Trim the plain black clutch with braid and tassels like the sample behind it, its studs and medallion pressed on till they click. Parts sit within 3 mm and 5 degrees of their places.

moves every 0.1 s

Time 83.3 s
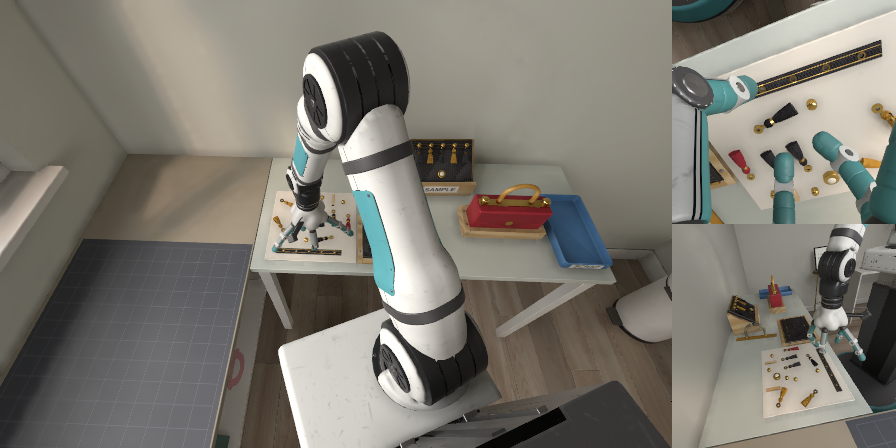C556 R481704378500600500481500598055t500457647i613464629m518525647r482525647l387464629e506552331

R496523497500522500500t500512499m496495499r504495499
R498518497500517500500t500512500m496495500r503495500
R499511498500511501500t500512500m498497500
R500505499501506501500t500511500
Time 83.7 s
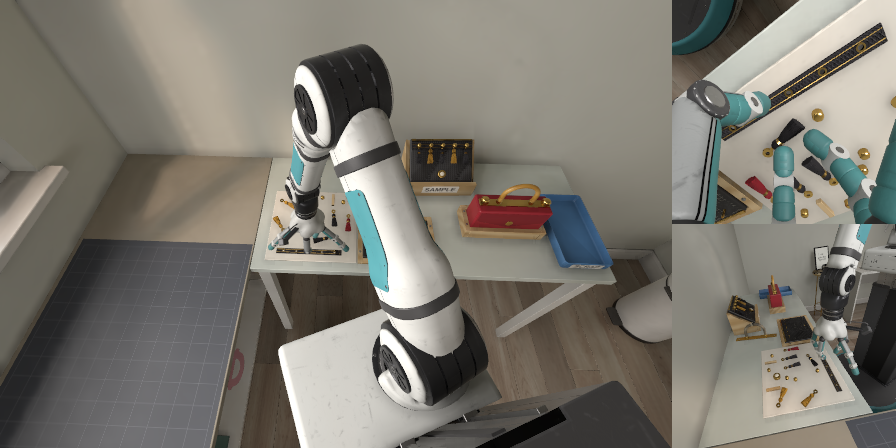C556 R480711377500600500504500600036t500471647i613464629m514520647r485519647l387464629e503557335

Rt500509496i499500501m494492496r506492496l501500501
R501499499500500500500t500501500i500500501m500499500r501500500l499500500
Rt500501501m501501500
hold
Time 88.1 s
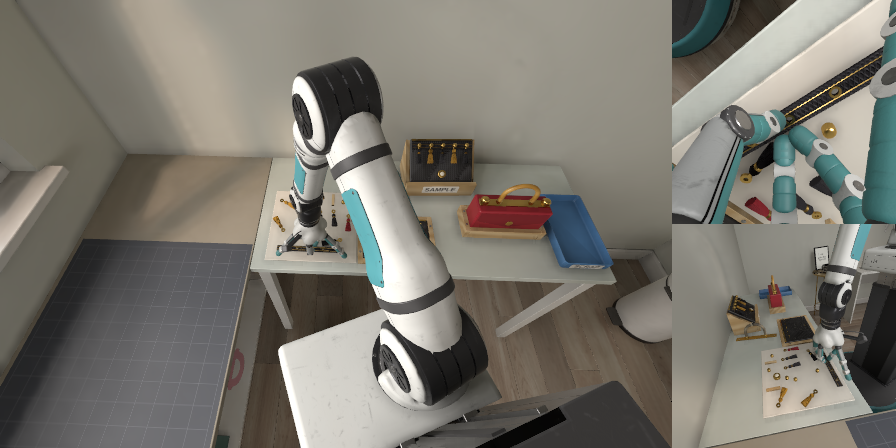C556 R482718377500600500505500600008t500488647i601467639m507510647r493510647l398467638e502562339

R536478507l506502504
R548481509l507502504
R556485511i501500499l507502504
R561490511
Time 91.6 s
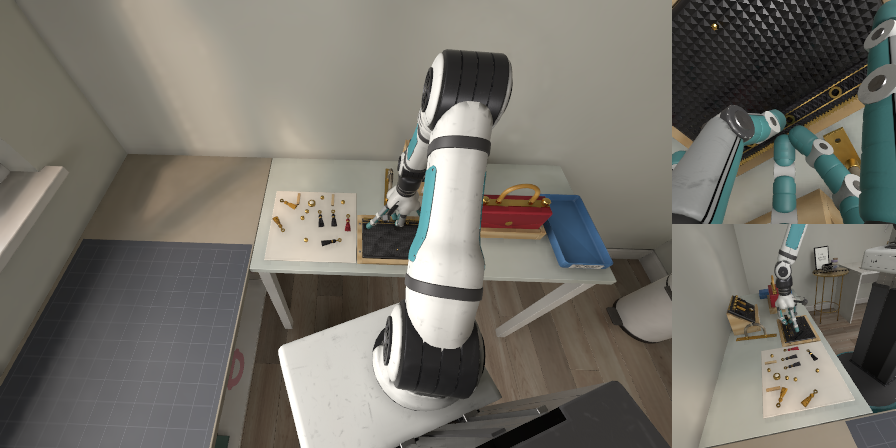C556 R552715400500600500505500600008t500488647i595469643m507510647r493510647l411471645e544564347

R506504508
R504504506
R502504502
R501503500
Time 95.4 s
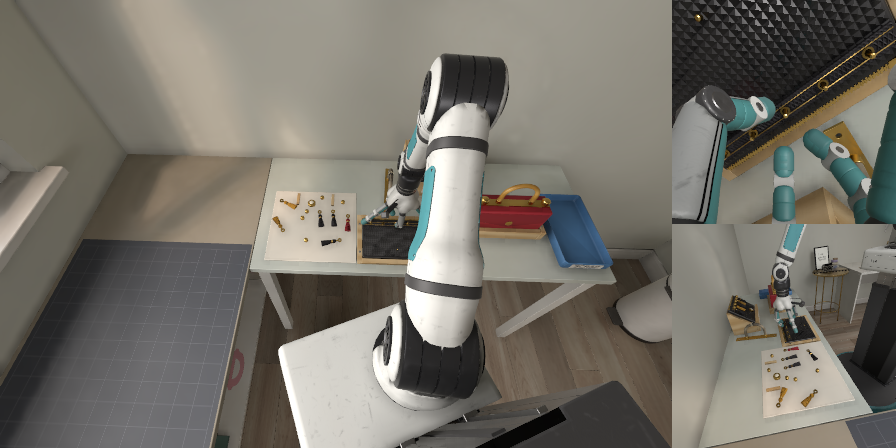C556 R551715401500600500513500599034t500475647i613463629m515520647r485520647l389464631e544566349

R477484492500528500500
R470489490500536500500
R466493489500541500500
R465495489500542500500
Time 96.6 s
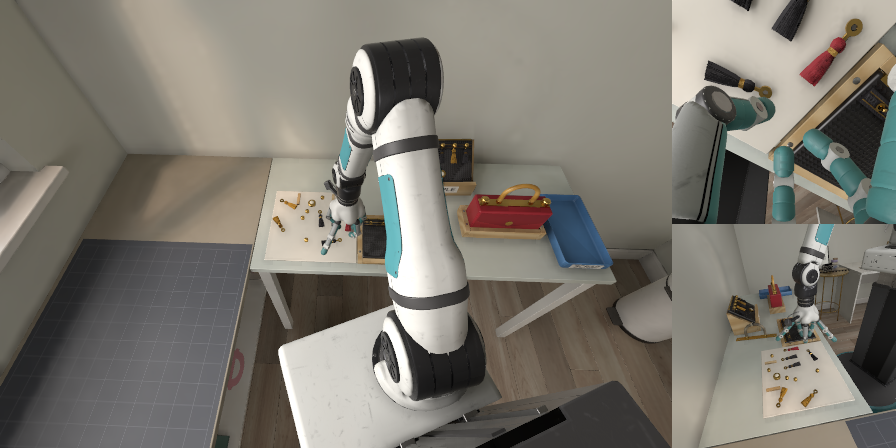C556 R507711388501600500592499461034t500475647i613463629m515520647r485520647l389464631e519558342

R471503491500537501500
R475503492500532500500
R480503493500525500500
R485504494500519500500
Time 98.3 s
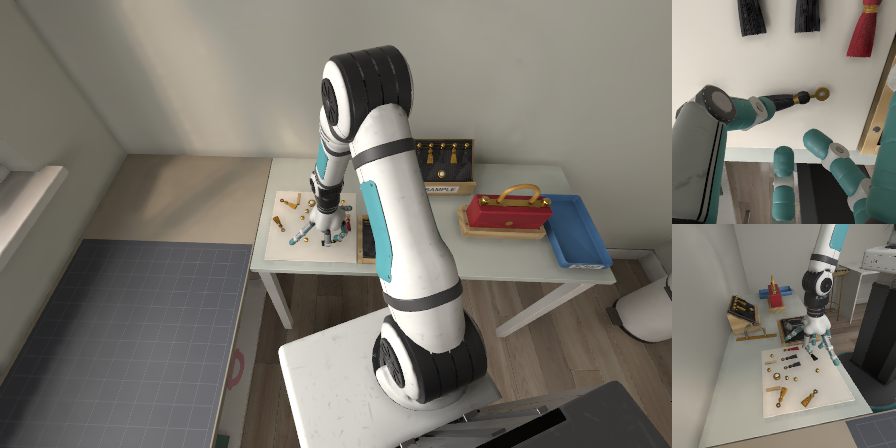C556 R494714384500600500558500419034t500475647i613463629m515520647r485520647l389464631e510560341

R502505500
R502510500
R501514500501501500500
R501515500
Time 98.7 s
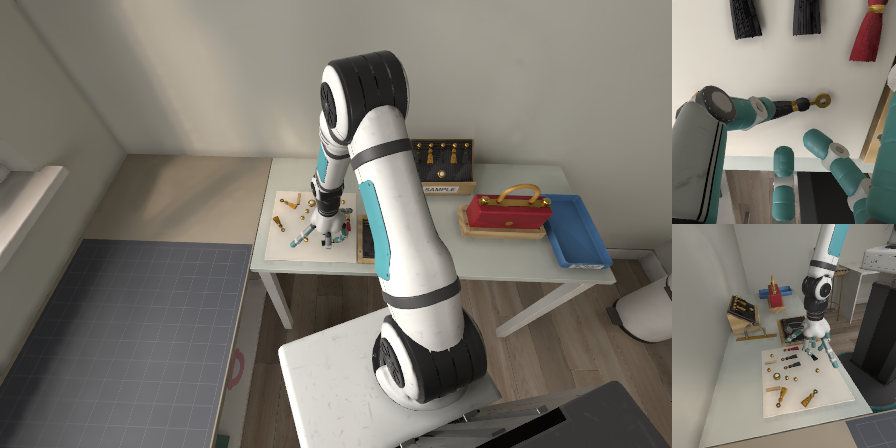C556 R495719384500600500558500418034t500475647i613463629m515520647r485520647l389464631e509564344

R501513499500500500500
R501511499
R501508500
R501505500
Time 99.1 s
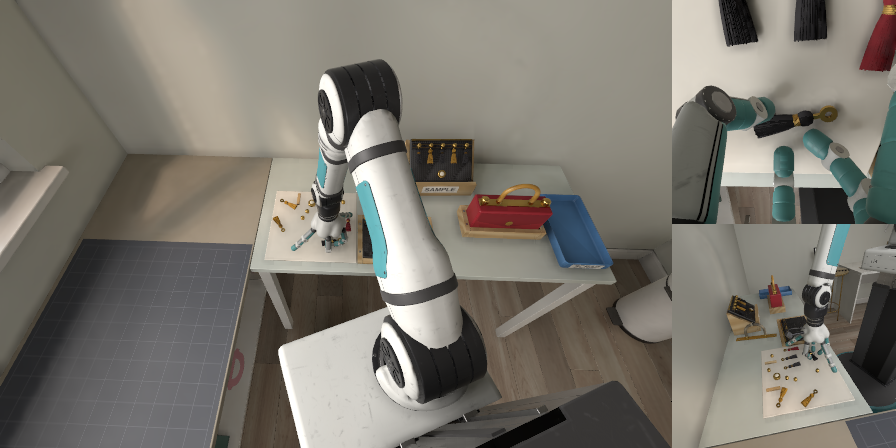C556 R495724384500600500558500418034t500475647i613463629m515520647r485520647l389464631e509568346

R501503499
R501501499
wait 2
Rt500503500m497497500r502497500
Rt500505500m496496500r503496500
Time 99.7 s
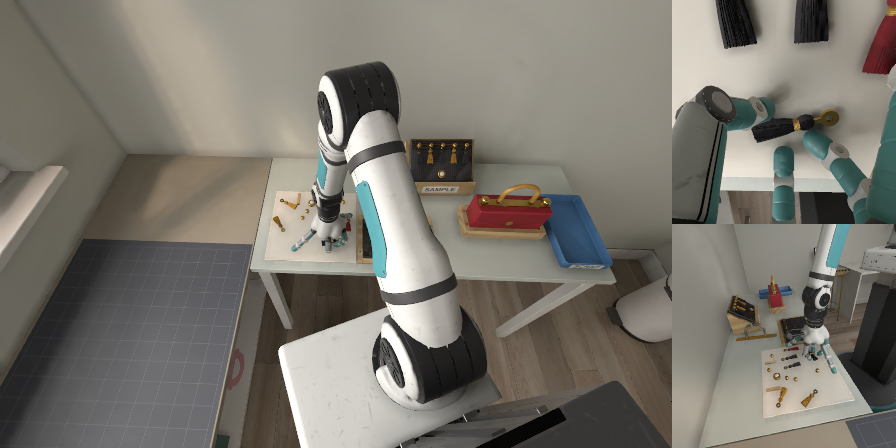C556 R495725384500600500558500418033t500475647i613463629m514520647r486520647l389464631e508568347

Rm496495500r503495500
Rt500505500m496495499r504495499
Rt500505500m496495499r504495499
Rt500505500m497495500r503496500
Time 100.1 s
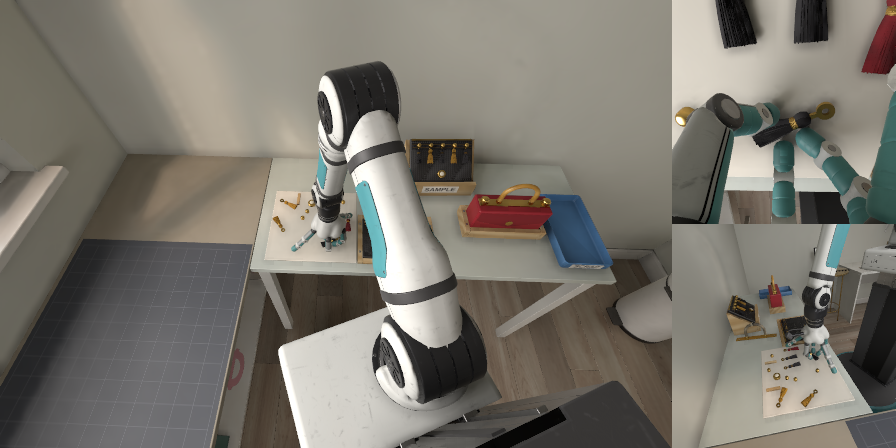C556 R495725384500600500558500418020t500482647i613463629m510514647r490514646l389464631e508568347

Rt500505500m497495500r503496500
Rt500502499m499498499r501499499
Rt500504497i498501502m498497497r502498497l501500500
Ri496501504r501498498l502501502
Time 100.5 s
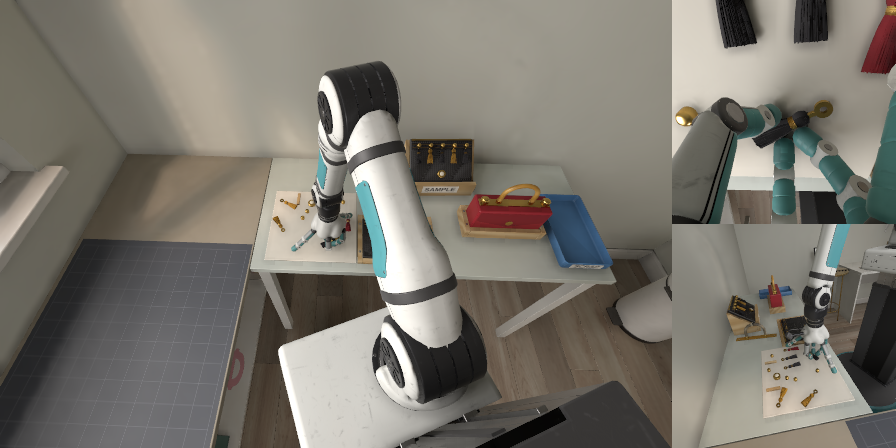C556 R495725384500600500558500418017t500483647i613463629m509513647r491513647l389464631e508568347

Ri495502504l503501502
Ri496501504l502500501
R501497499
R501494499
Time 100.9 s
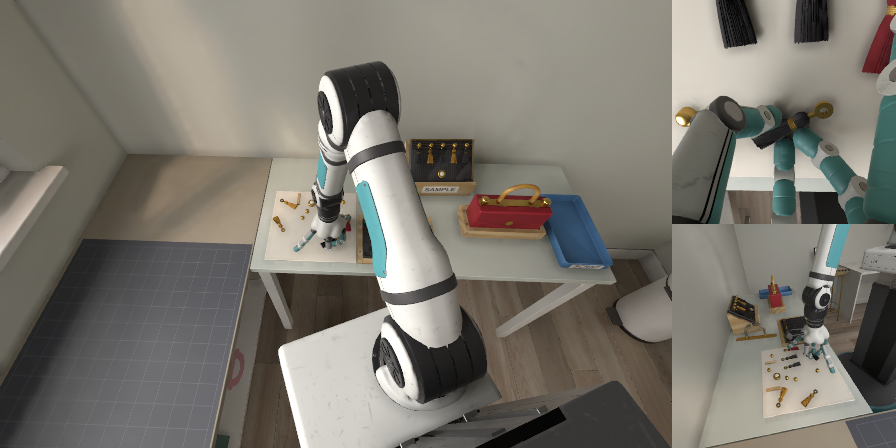C556 R495725384500600500558500418017t500483646i607465635m509513647r491513646l396466637e508568346

R504489500500498500500
R509483502500494500500t500503499i499500501l496499497
R517480504500488500500
R528481507500479500500
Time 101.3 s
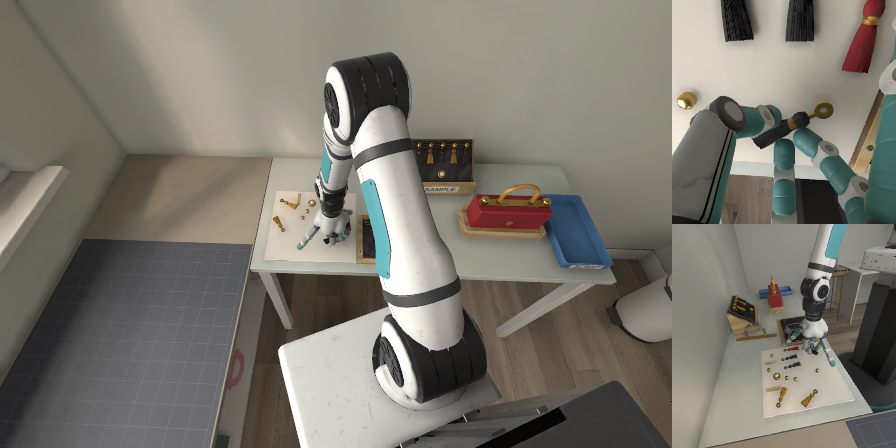C556 R498718385500600500565500424017t500483647i607465635m509513646r491513646l395466636e512563344

R539484509500472500500
R546487511500467500500
R546490511500466500500
R542492510500468500500
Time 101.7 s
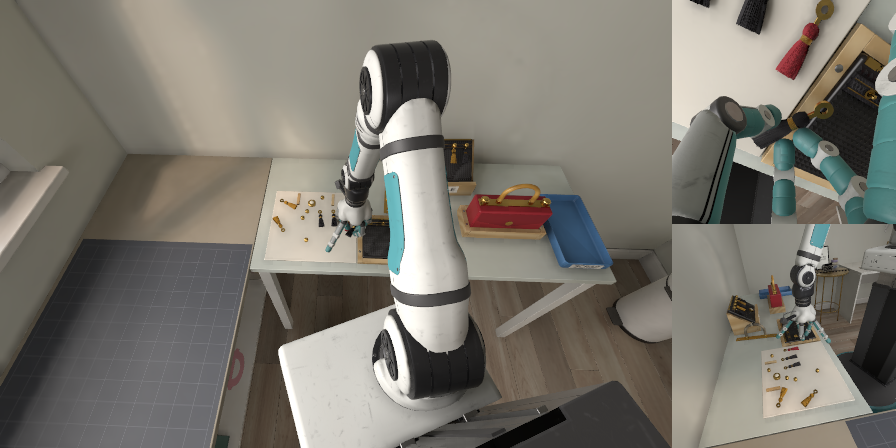C556 R516713390500600500592500462017t500483647i606465635m509513646r491513646l393465635e523559344

R535496508500473500500
R528498507500478500500
R520500504500484499500
R513502502500490499500
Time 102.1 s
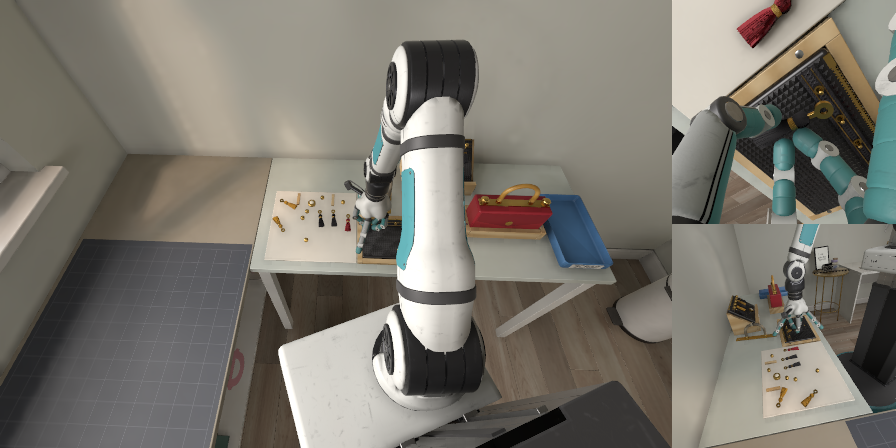C556 R529712393500600500600500495017t500483647i606465635m509513646r491513646l393465635e531559344

R507502501
R502500500501499500500
Rm500497499
R500499499500500500500
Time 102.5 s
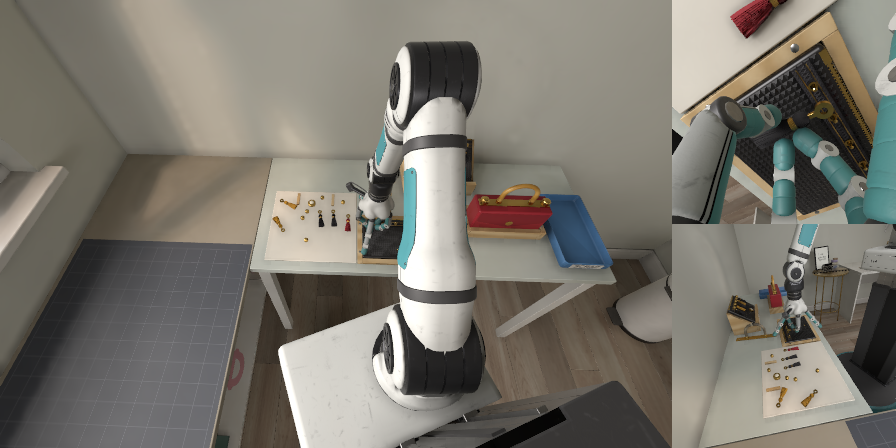C556 R531712393500600500600500499017t500483647i606465635m509513646r491513646l393465635e532560345

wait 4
R500499499
hold
Rt500504498m498498499r500497499
hold
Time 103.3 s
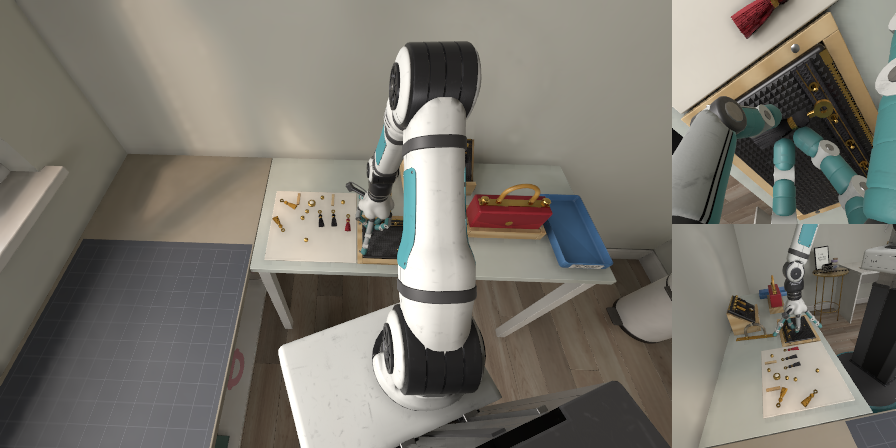C556 R530712393500600500600500499017t500483647i606465635m510513647r491513646l393465635e532560345

hold
R500502499500498500500
R500505499500497500500
R501509500500496500500
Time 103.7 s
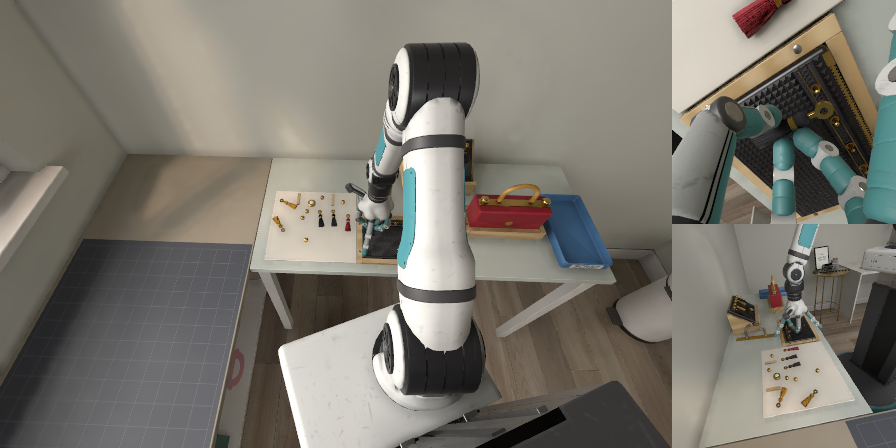C556 R530714393500600500600500501017t500483647i606465635m509513647r491513646l393465635e532561346

R501512500500496500500
R501513499
R501511499501499500500
R501508499
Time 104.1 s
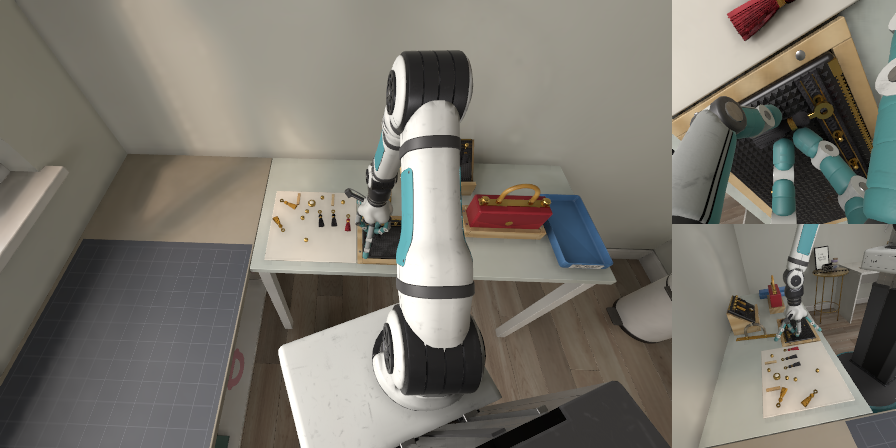C556 R531719393500600500600500505017t500483647i606465635m509513647r491513646l393465635e532565348

R500506499
R500504499
R500502499
hold
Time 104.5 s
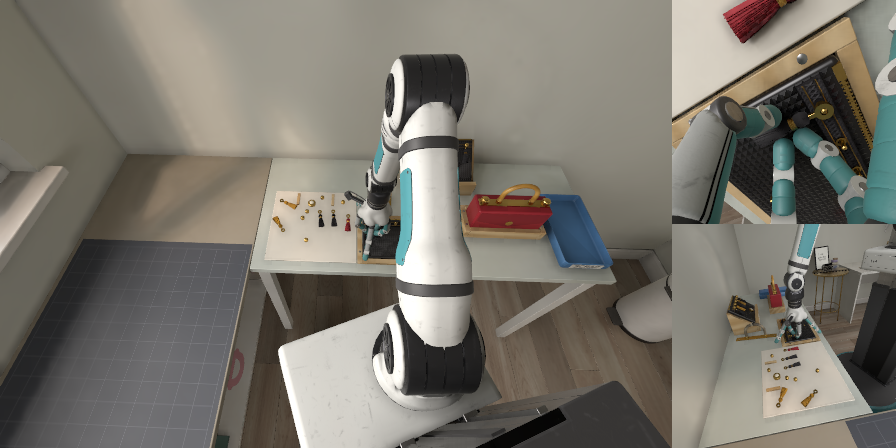C556 R531721393500600500600500505017t500483647i606465635m509513647r491512646l393465635e532566350

hold
R501498499
R501496499
R501496500
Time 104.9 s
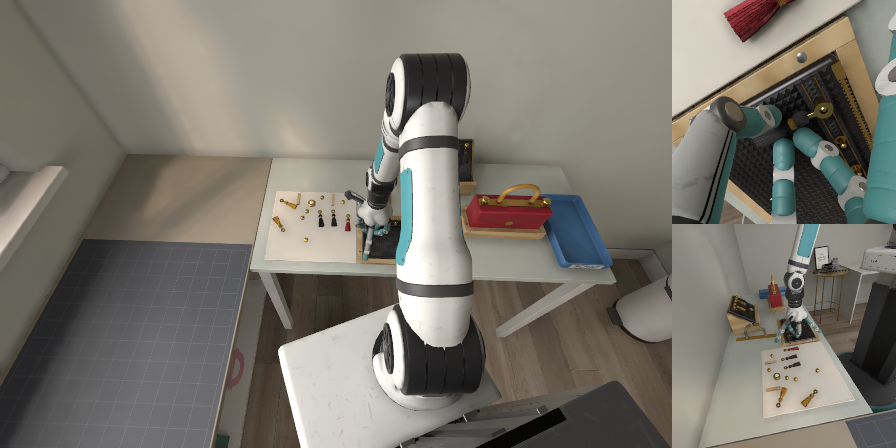C556 R531721393500600500600500505017t500483647i606465635m509513647r491512646l393465635e532566349

hold
hold
R501500499
R501500498
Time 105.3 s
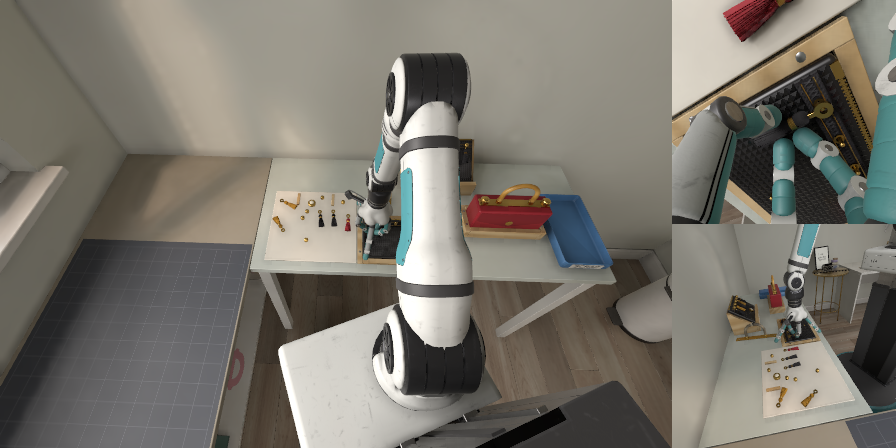C556 R531721393500600500600500505017t500483647i606465635m509513647r491512646l393465635e532566349

R500500498
R499499499
R499499500
hold
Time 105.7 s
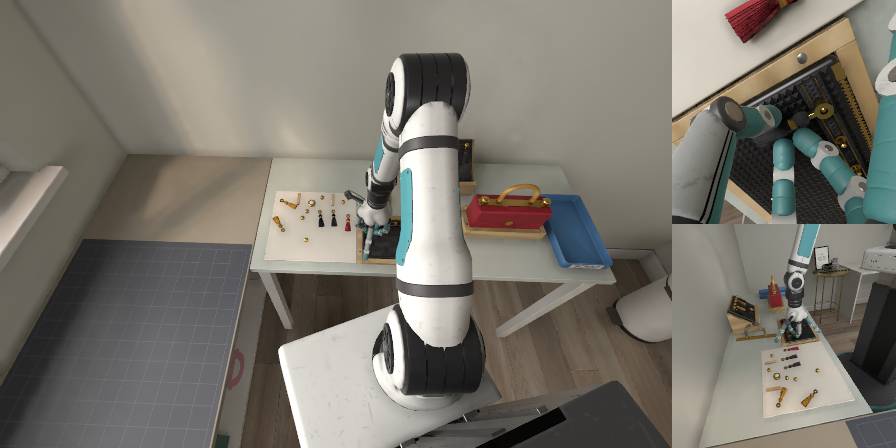C556 R530721393500600500600500505017t500483647i606465635m509513647r491512646l393465635e531566349

R501500501
R501501500
R501501498m500497499r501498499
R501501498
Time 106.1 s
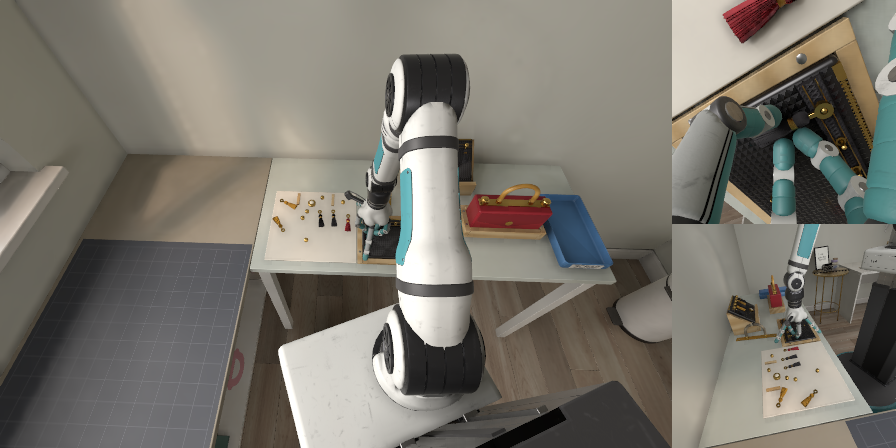C556 R531721393500600500600500505017t500483647i606465635m509513647r491513646l393465635e532566349

hold
hold
hold
Rt500502499m500499499r500499499
Rt500499500m499500500r500499500
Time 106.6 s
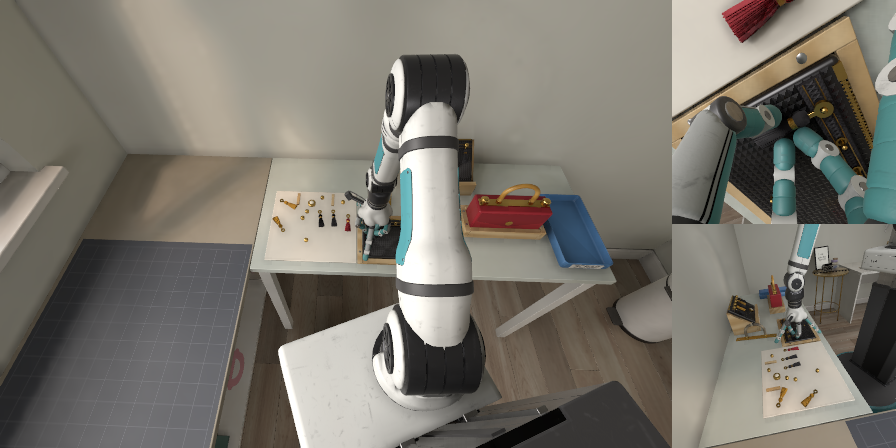C556 R531721393500600500600500505017t500483647i606465635m509513647r491513646l393465635e532566350

Rm500501500r500501500
Rt500499500m501501500r499501500
R500499499t500499500
Rt500499500m502501500r499502500
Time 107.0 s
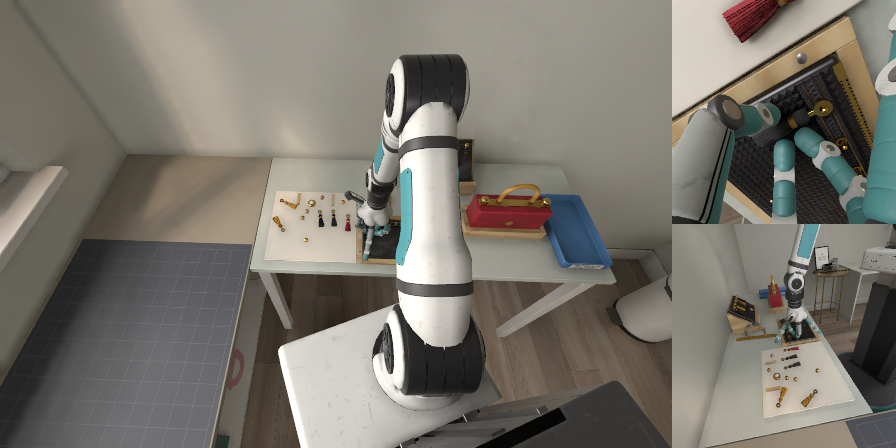C556 R531721393500600500600500505020t500481647i606465635m510514647r490514646l393465635e532566350

Rt500497500i501500499m503503500r497503500l499500499
Ri503499497r497503500l497499497
Ri505499496l496499496
Ri504499497l496499497
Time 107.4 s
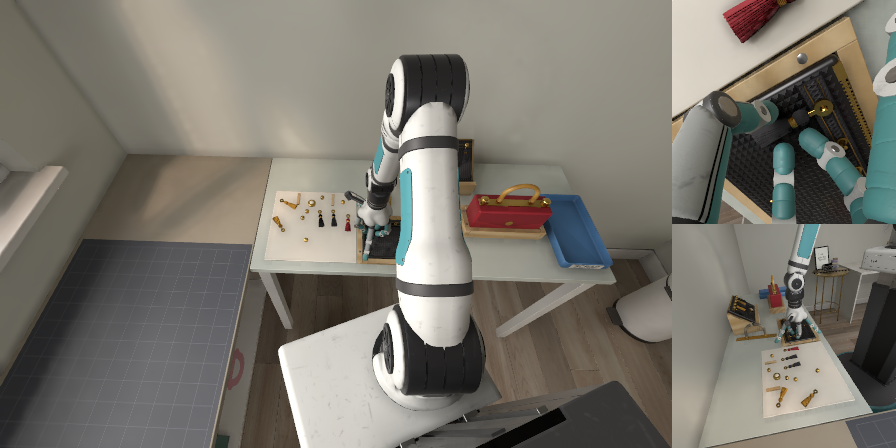C556 R531721393500600500600500505026t500478647i607465635m512517647r488517646l394465635e532566350

R500498499i504499497
R500496499i504499496l496499497
R501493500i504499496l496499496
R501490500l497499497
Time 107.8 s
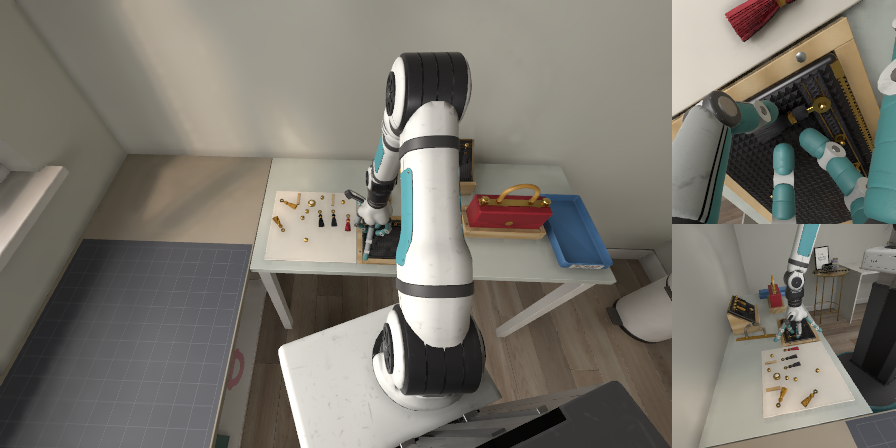C556 R531719393500600500600500505027t500478647i609465633m513517647r488517646l390464632e532565349

R497487500500495500500i503499498l497499497
R490483500500487500500
R483484501500478500500i504499496
R476488503500469500500i503499497l497499497
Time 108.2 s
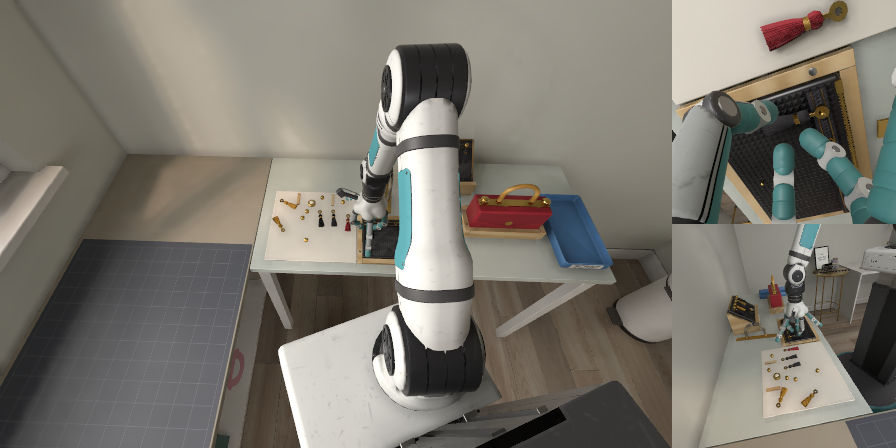C556 R525713394500600501595500530027t500478647i612464630m513517647r488517646l389464631e529561346

R471492504499463500500l497499497
R470493504499460500500
R469494504500459500500
R469496504500459501500
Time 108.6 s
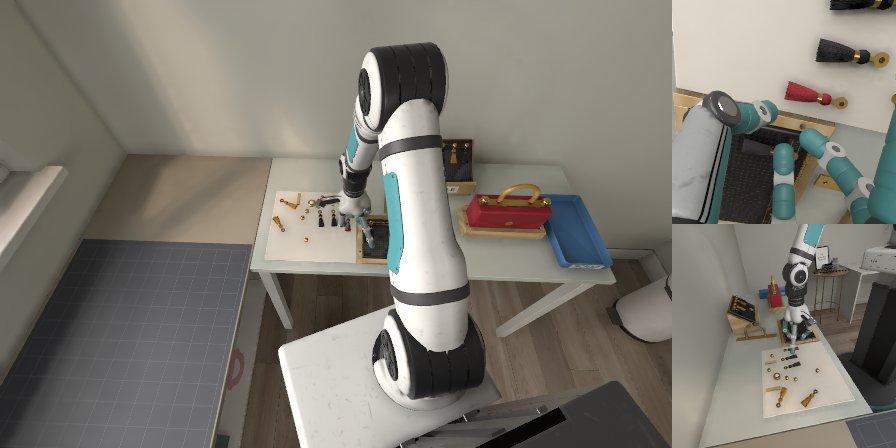C556 R511711396501600500561500579027t500478647i613463629m513517647r488517646l389464631e522561344

R469497503500459501500
R469498504500459501500
R469498504500459500500
R469498504500459500500
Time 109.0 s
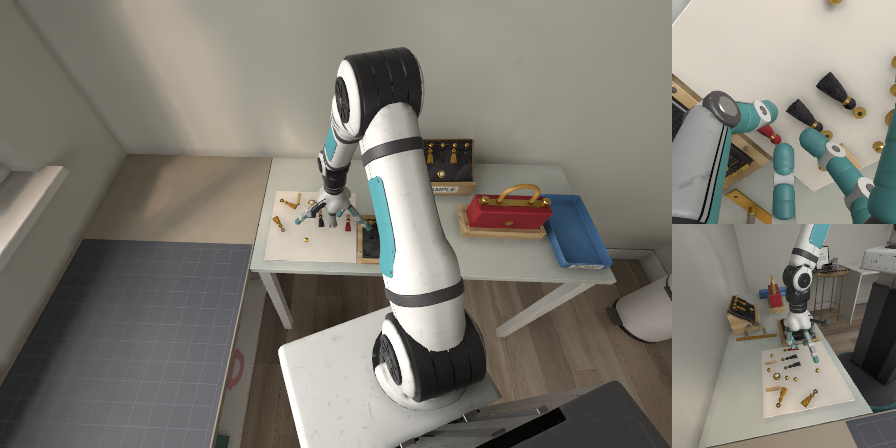C556 R498710398501600500503500600027t500478647i613463629m513517647r488517646l389464631e514562344

R469499504500458500500
R469499504500458501500
R469500504500459501500
R469500503500459500500
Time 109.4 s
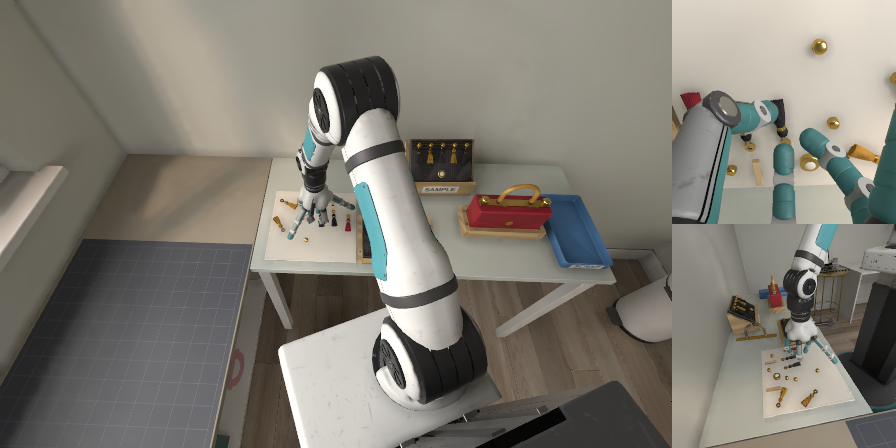C556 R484710400500600500443500582027t500478647i613463629m513517647r488517646l389464631e507565344

R469500504500459500500
R469500504500459501500
R469501504500458501500
R469501504500458501500
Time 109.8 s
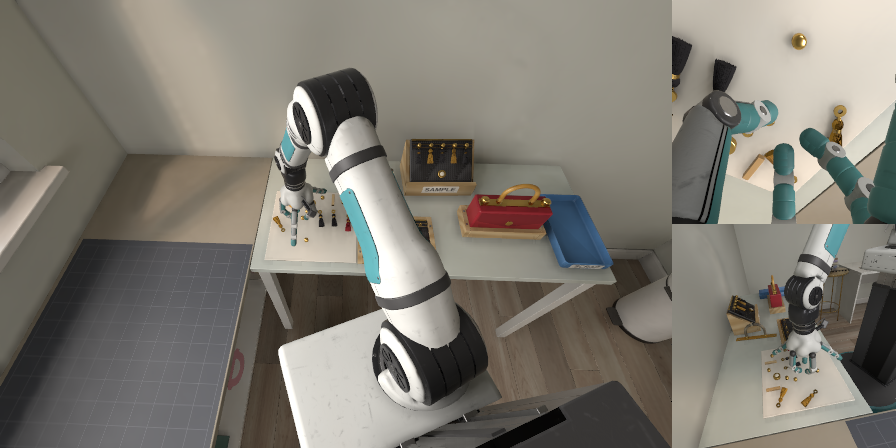C556 R469711402500600500405500532027t500478647i613463629m513517647r488517646l389464631e500569344

R470502504500459500500
R471502504501461500500
R473502503500464501500
R477502503500468501500
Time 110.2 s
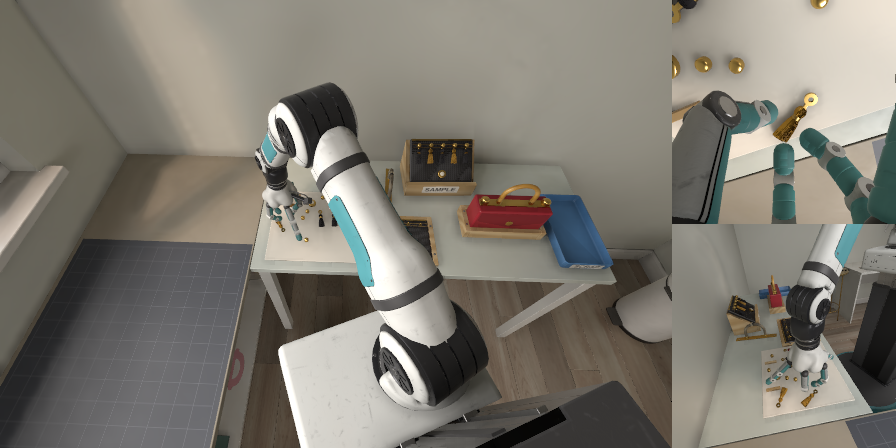C556 R457712404500600500403500476027t500478647i613463629m513517647r488517646l389464631e494575344

R481502502500473500500
R485503502500479500500
R489502501500485501500
R494502500501491501500
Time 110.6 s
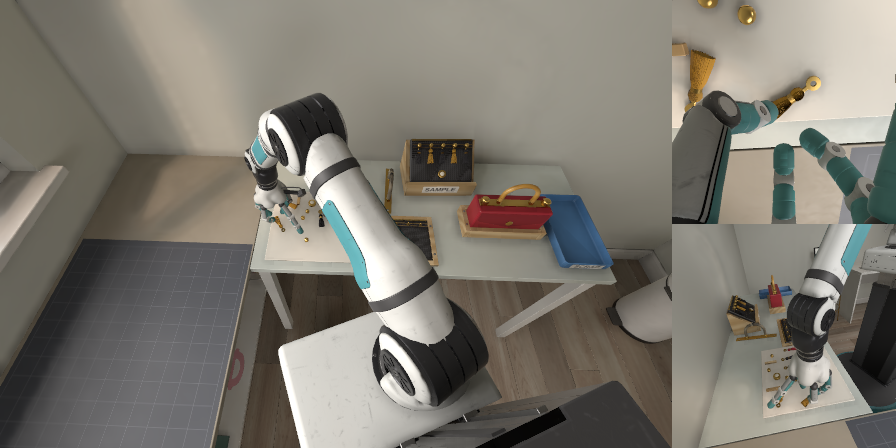C556 R450714405500600500414500449027t500478647i613463629m513517647r488517646l389464631e490579344

R498501500501495500500
R500500500500498500500
hold
hold
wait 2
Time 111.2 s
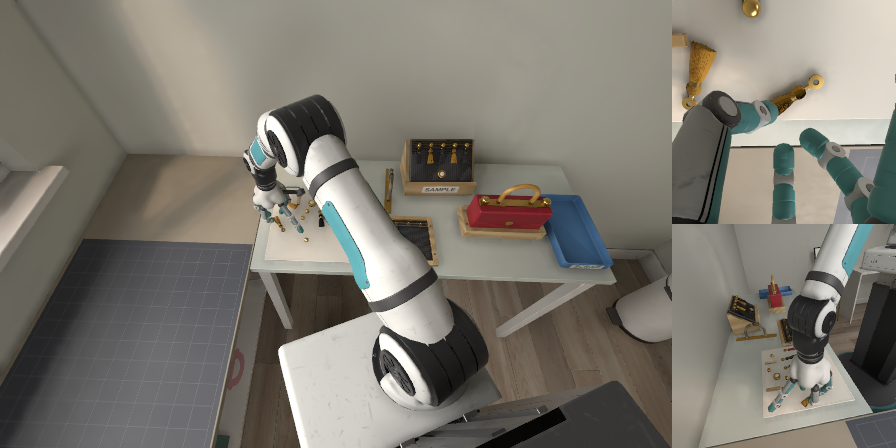C556 R450714405500600500416500446027t500478647i613463629m513517647r488517646l389464631e490580344

hold
R502498500
hold
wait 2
R501502499
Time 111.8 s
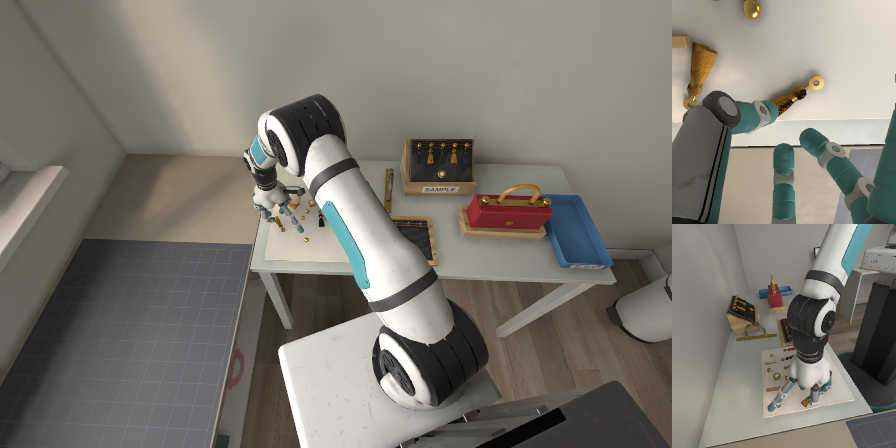C556 R450714405500600500416500446027t500478647i613463629m513517647r488517646l389464631e490580344

R502505499500499500500
R502510499500497500500
R502514499500497500500
R502515498500498500500
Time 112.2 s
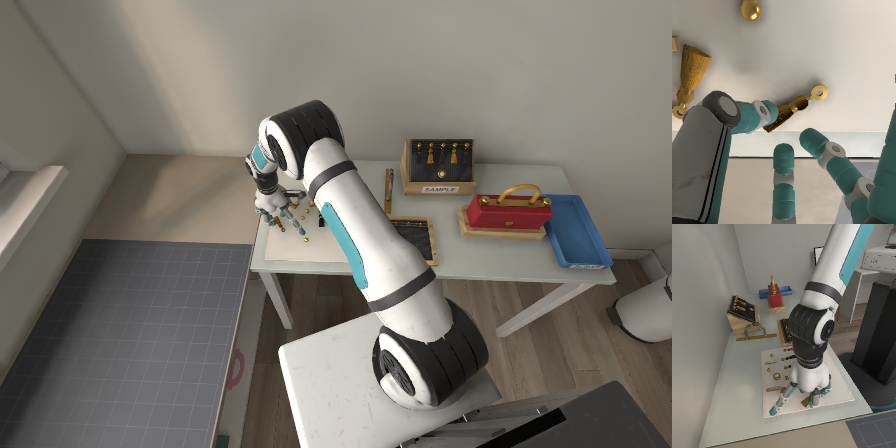C556 R450719405501600500417500444027t500478647i613463629m513517647r488517646l389464631e489583345

R502513499
R501511499
R501508500
R501505499
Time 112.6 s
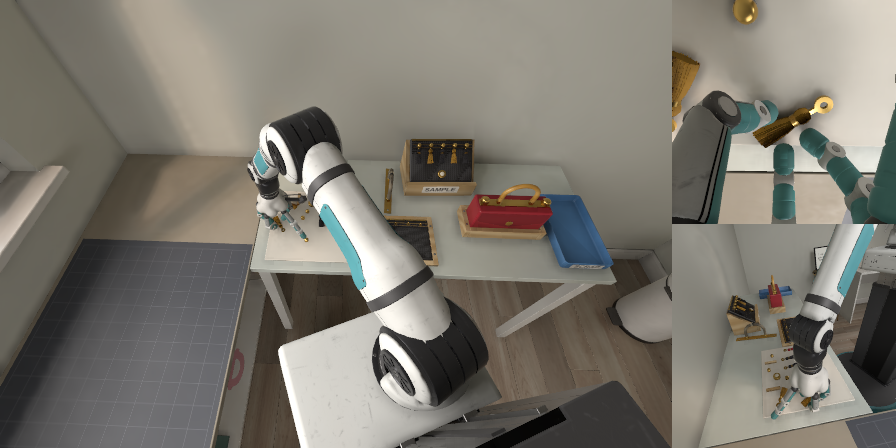C556 R450724405501600500418500443027t500478647i613463629m513517647r488517646l389464631e488587346

R501502499
R501500500
hold
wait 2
R501499499t500504500m498497500r502498501l499499498
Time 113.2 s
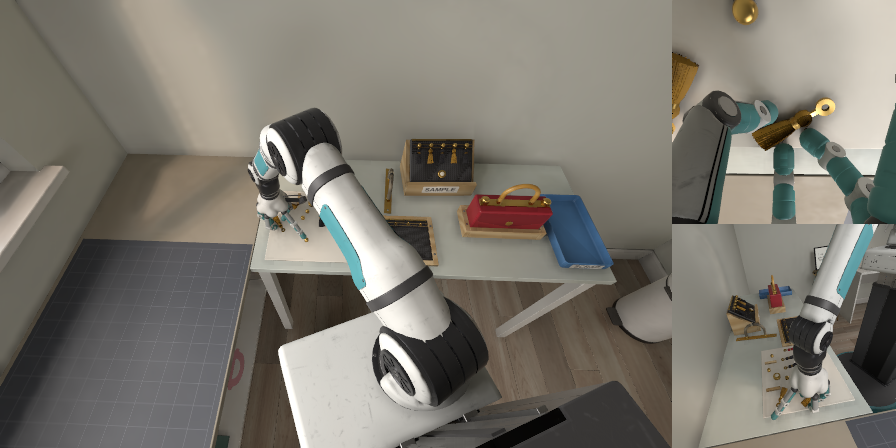C556 R450725405500600500418500443027t500478647i613463629m513517647r488517646l389464631e488587346

Rt500506500m497496500r503497501
Rm497496500r503496500
Rt500506500m496495500r504495500
Rt500501500m496495500r504494499
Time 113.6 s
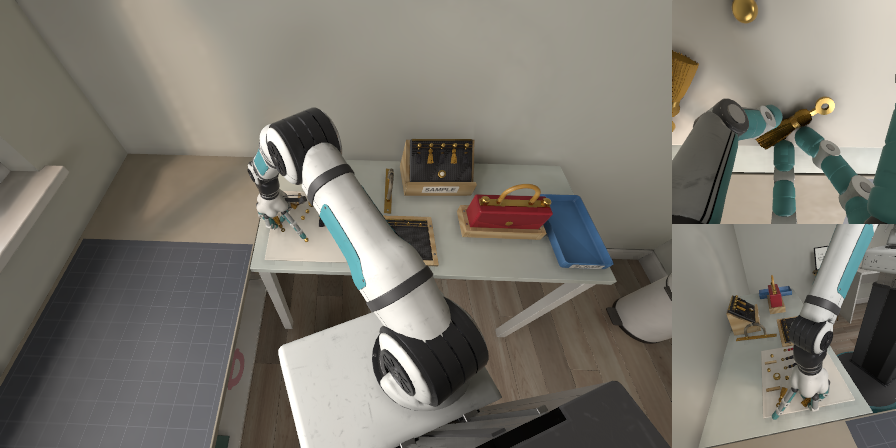C556 R450725405500600500418500443019t500484648i613463629m510514648r489515648l391464633e488587346

R502500499t500504498i499500501m498497498r502496498l496499497
Rt500504497i495502505r502496497l499500499
Rt500505497i494502505l500501500
R502498499i494502505r502497498l502501502
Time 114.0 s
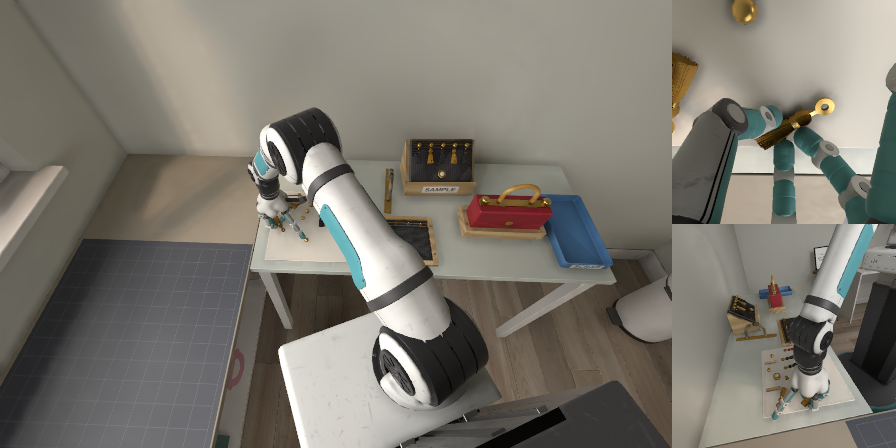C556 R450725405500600500418500443018t500484647i608465633m509514647r490514647l391465632e488587346

R502494499t500504498l505502504
R504488499500503501500i495501504
R509484499500509501500i495501503l503501502
R516484498500518500500i496501503l503501502
